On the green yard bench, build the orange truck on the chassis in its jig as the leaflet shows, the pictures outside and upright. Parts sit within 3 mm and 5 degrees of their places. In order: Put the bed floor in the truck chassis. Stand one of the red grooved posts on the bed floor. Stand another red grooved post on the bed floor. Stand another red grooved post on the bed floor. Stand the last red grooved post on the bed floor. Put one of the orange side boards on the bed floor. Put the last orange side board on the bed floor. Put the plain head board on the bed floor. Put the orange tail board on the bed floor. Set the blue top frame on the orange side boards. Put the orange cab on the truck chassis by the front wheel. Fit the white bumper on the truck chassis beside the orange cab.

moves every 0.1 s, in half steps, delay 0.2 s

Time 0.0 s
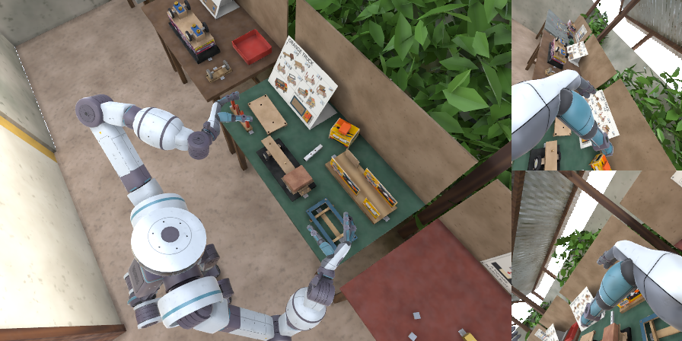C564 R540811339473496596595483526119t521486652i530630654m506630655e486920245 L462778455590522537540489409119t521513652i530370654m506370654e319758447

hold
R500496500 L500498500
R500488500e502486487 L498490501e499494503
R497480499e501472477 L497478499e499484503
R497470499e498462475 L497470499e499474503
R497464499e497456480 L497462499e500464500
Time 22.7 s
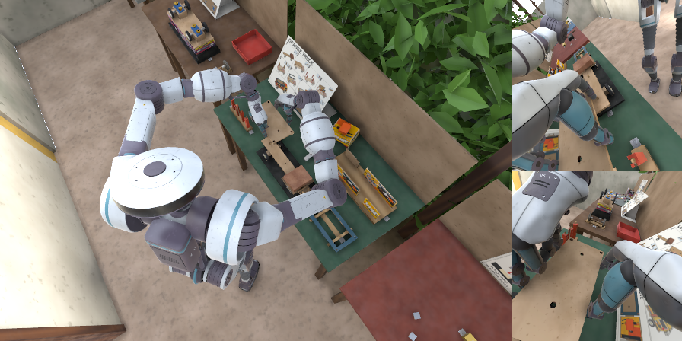C564 R504863497481598490452500588065t515500653i519618655m509554591e549831372 L471864482501600502450499587063t528499655i524385656m509446585e360780477

R504488437t506497500 L517482439499498498500m500500502e496490501
R504492435 L515486438t494504500i498497499m500500502e498492501
R505492435498498501500 L516488440i498496499e500492500
R505494435 L516490440m500500502e503494501
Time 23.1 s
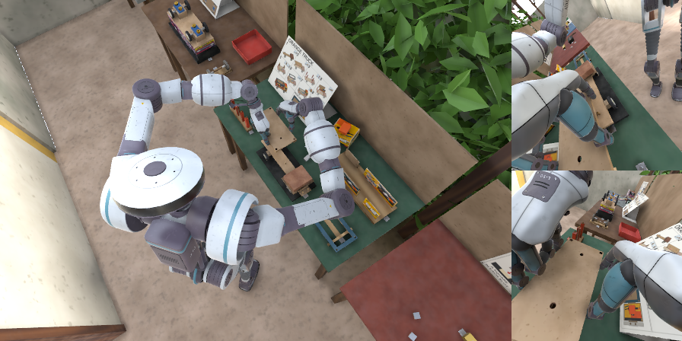C564 R506861485481598490451500587067t515499653i519618655m509554591e555831360 L474862469501600502450499586064t527500654i524385656m509446587e359778477

R505500433 L515496438499498498500t494503499e504496501
R504506435499498503500 L516504440t494500499i498499499e506500500
R505514439 L514512442t495497500i498503500m500500497e510504499
R504528442498498501500 L514524447499500496500t495498500i498502500m500500496e512512498
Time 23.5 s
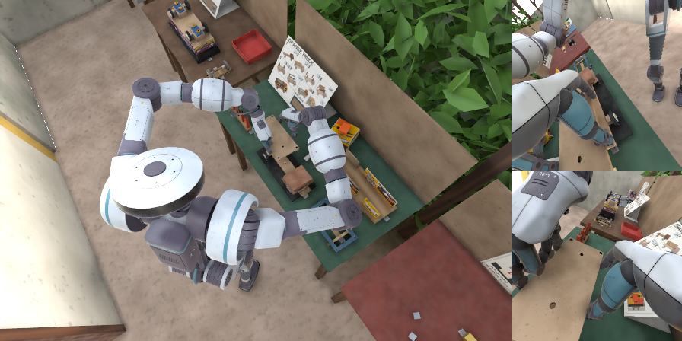C564 R508860472481598489451500587067t515499653i519618655m509554591e560829348 L476861456501600502449499586065t527500654i524384656m509446589e360777477

R500540456498498501500 L510534461t495500500i498500500m500500496
R497546472 L507542477t494501500i498498500
R496542487 L506540492t494502499i498498499
R494532496 L504530501i498498499m500500501
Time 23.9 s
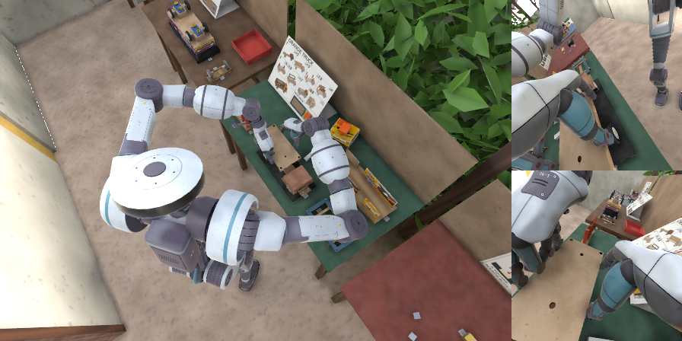C564 R510867461481598489450500586067t516498653i519618655m509554591e562830339 L478868445502600502449499586064t527500654i524385656m509446585e362781477

R493516498 L503514503t495500500i498500500
Li498499500
R494500496 Lt494501500i498498500
Li498498499m500500501
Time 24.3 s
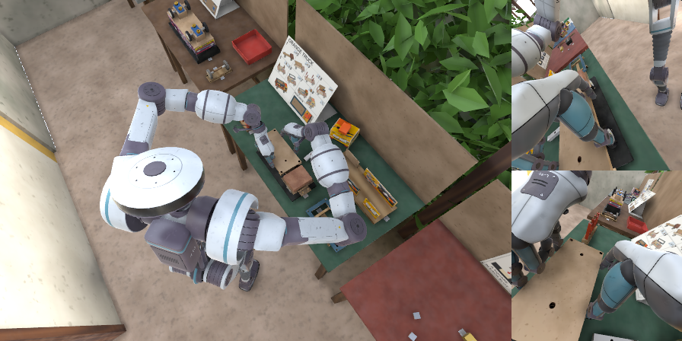C564 R510872461481598489450500586067t516498653i519618655m509554591e561831338 L478873445502600502449500586064t527500654i524385656m509446586e362784476

Lt494498500i498501500
R491502497502500499500 L503502503503500497500t495494500i499505500m500500498
R488502496506500498500 L503506503505500496500t495495500m500500496
R487504494 L503508501505500496500t494497500i498503500
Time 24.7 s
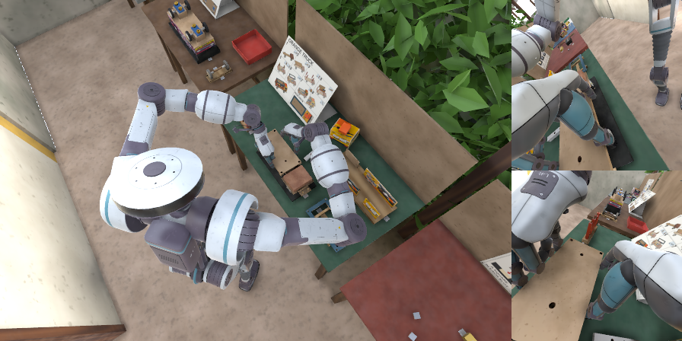C564 R510872461481598489450500586067t516498653i519618655m509554591e561831337 L478873445502600502449500586064t527500655i523385656m509446587e362784476

R489506493504498499500 L503508503t494500500i497500500m500500497
R490508495 L504506505t494502499i498498499m500499498e500498500
R490508495 L506504506501500497500t494502499i498497499m500500501e503496501
R492506496 L506502506t494503499m500500503
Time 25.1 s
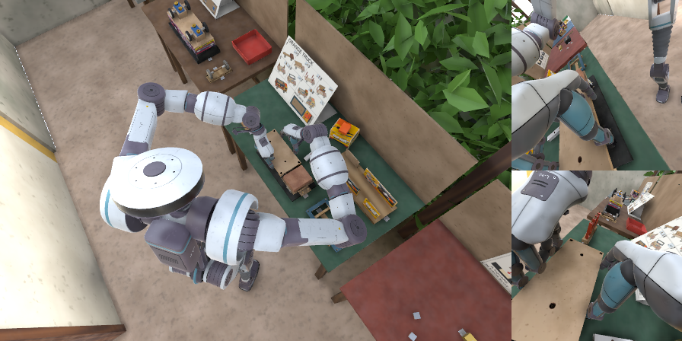C564 R509873461483598492449499586067t515498653i518618655m509554591e561831336 L478875444504600504449498586062t528498655i524386656m509445582e362784476

R492504496 Lt493504499i497497499m500501504
R491502497500502500500 L504498507i497497499m500500504
R491502497 L503498508i497497499m500500504
R488504496499498503500 L503498503
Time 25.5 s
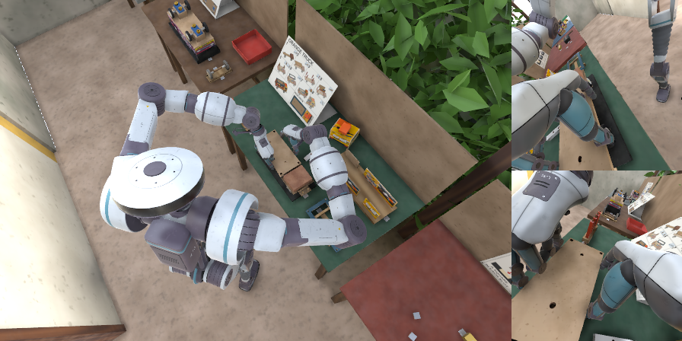C564 R509874461484598492450499587067t515498653i518618655m509554591e561831336 L478876445504600505449498586063t528499654i524385656m509446586e362784476

R488504496499494503500 L504498501499496498500i497496499m500500502
R492502494501498502500 L506498500499498498500t493504499m500500502
R496502493500502500500 L508498504501502497500
R498502494 L509498508
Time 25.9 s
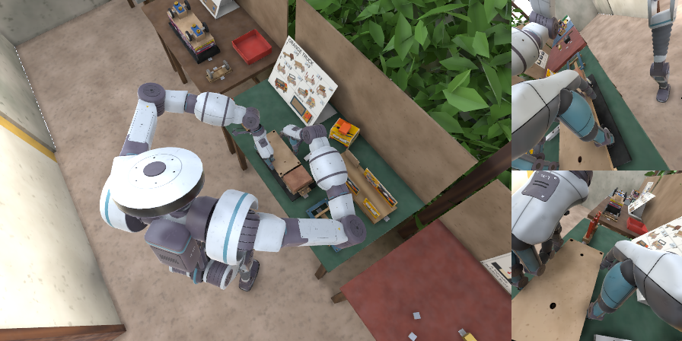C564 R509874461483598491449499586067t515498653i518618655m509554591e560832336 L478877444504600504448498585064t528499654i524384656m509446589e361785476

R495502497 Lm500500501
R491504499 L504498507
R489504498 L504498505
R489506498501498502500 L504500505500498500500
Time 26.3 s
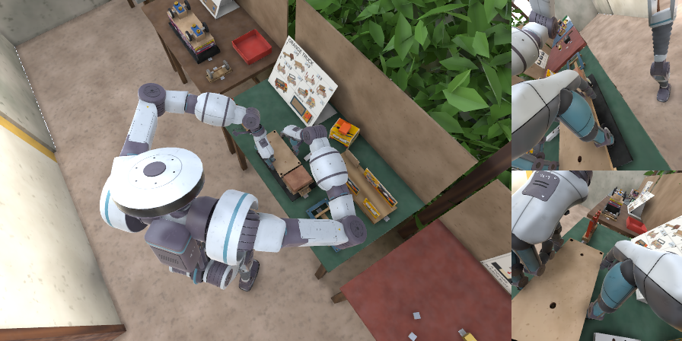C564 R510874461484598492450499587067t515499653i518618655m509554591e561832336 L478877444505600505449498586064t528500654i524384656m509446590e362785476

R491506497 L504502505
L506500504
hold
hold
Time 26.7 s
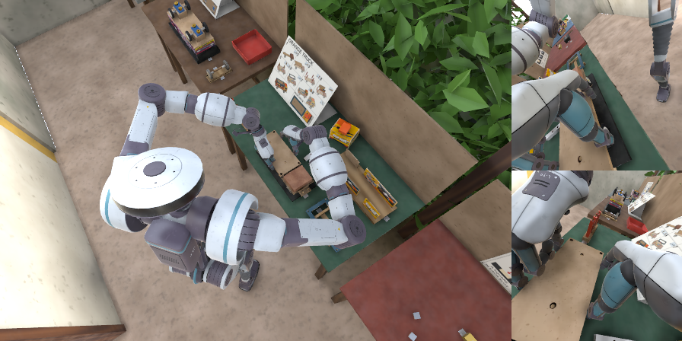C564 R509875461483598492450499586067t515499653i518618655m509554591e560832336 L478878445504600505448498586065t528500654i524384656m509446591e362785476

hold
R492508494 L506504504
R491514492498500501500i503501500m500500501 L506510504499502498500
R489514493t506496500i503502500 L505508503t494505499i498495499m500500501
R491506497t506494501i503505500m500500502 L506500504501500497500t494508500i498493499m500500502
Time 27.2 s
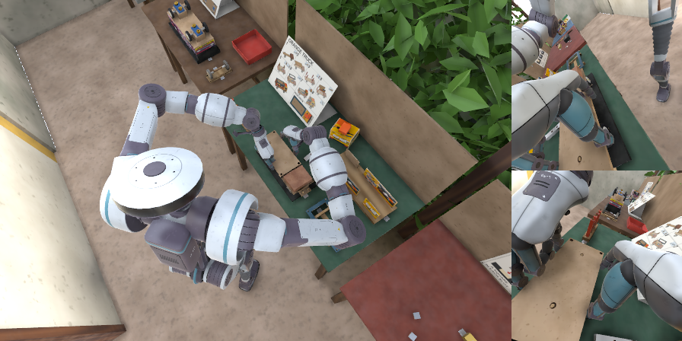C564 R510877460484598492450499586067t515499653i518618655m509554591e560832335 L478879444504600504449498586065t528500654i524384656m509446591e362787476

Rt506492500i503507499 Lt494509500i498492499
Rt507493500i503506499 Lt492508498i497493498
Rt509494499i504505499 Lt491507498i497494498
Rt510495500i505505500 Lt490507498i496495498
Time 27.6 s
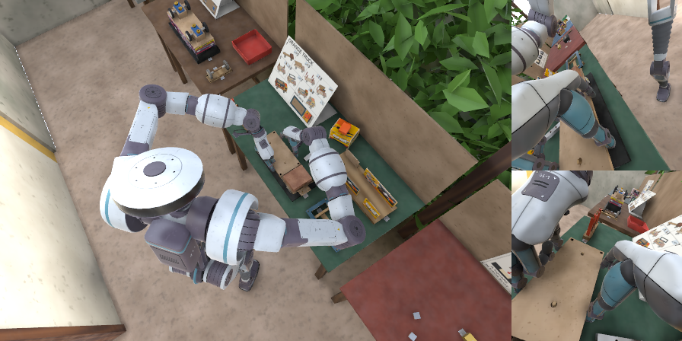C564 R509877461484598491450499587075t515493653i518623654m508554593e560833336 L478880444504600505449498586073t528506654i524378655m509446592e362787476

Rt511495500 L504496507t488507497i495493497
Rt512494500i506505500 Lt487506497i495493497
Rt513495499 Lt487505497i495494497
R492500494i506504499 L504494505t487505497i495493497
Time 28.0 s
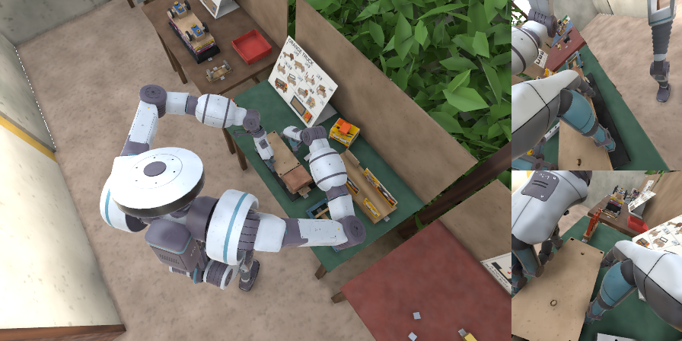C564 R510877461484598491450499587078t517491653i519625654m508554593e560833336 L478880444504600504449498586077t526509654i523377655m509446593e362787476

R501498502t513496500i506504499 L495492497t486506497
R511494509t513496500 L485486492t486506497i495493497
R511474509t511497500 L483468493e482474504
R508454506 L487452494t497498500i500499500e485466505
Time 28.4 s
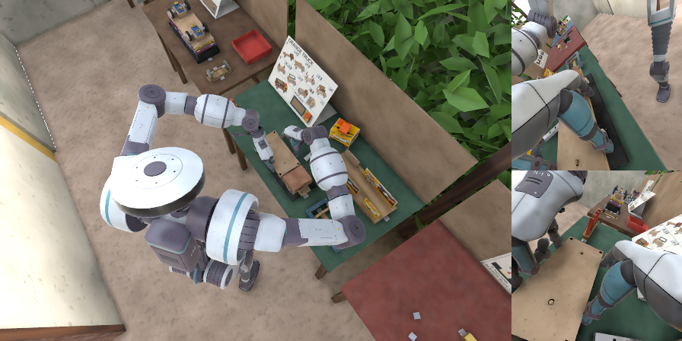C564 R512876462483598491449499586081t526488653i525624655m508554593e560832336 L475878443505600505448498586085t516513651i518370652m509446593e360786476

R506446504t503500500i497503499 L492448494t506488504i503509503m500500498e489466504
R508456504t496502500i496502499 L494458494t508480505i504517505m500501496e491476503
R505474503t492503501 L497474497t506500501i502502501m500500501e495486504
Rt493502501
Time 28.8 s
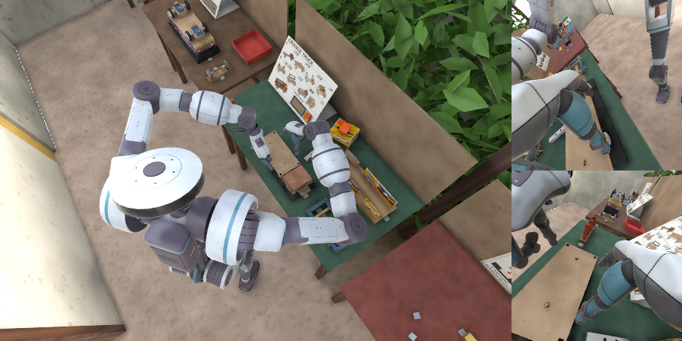C564 R513867463483598491449499586081t529488653i523625654m508554593e562829338 L474869442505600505449498586069t519502655i521379655m509446590e357780477

Rt495501500
L501498502
R500498500
hold
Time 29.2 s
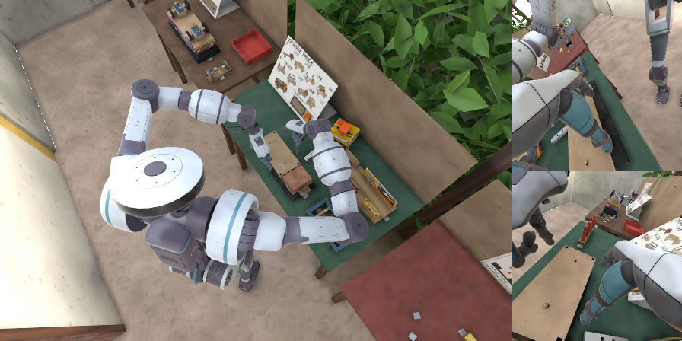C564 R513866463483598491450499586079t521490653i522625654m508554593e562829339 L474868442505600505449498586079t521509653i521375654m509446593e357779477

R503490497501502502500 L498490501501498502500t500497500i500505500
R510474492500508506500 L497470505501496504500t500494500i500509500
R523456482498516513500 L494444513504494507500t500491500i500510500e499448504
R536446469495526523500 L488422521510492511500t500491500i500509500e499424504
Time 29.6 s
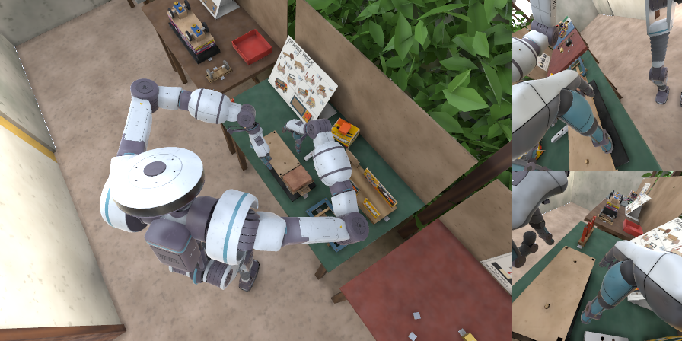C564 R514862462480598492453498588079t521490653i522625654m508554593e563828337 L473864443503600506447497585071t521506653i521383654m509446593e356777477

R550440460493534530500 L481410536516484516500i500510500e495402504
R560440452494538534500 L472410554523476518500t500497498i500510500e491388499
R567442450495542535500 L467418572529468518500t500494499i500511500
R574444450496544537500 L465430584535464516500t500491500i500510500
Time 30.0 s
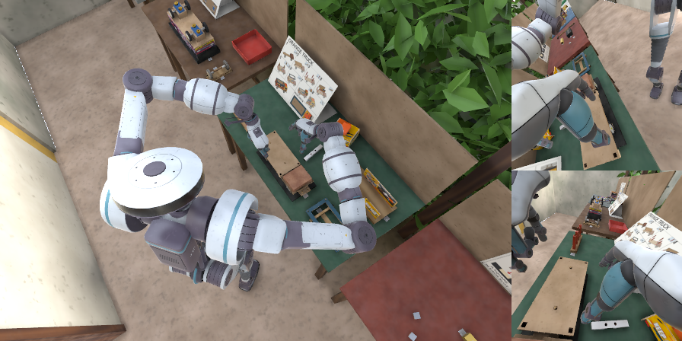C564 R524850454458591496477494597079t521490653i522625654m508554593e568821323 L468846453491598519438480575055t522496653i521396654m509446593e355758478

R571454453495540535500 L466452581534464514500t500490500i501511500
R564464459496536531500e521424417 L473470570530466509500t500489500i501510500
R560470465496532527500e518420428 L479480564527468506500t500489500i500504500e496444489
R557474470498530524500 L479488564526470502500t500489500i500504500e499456490
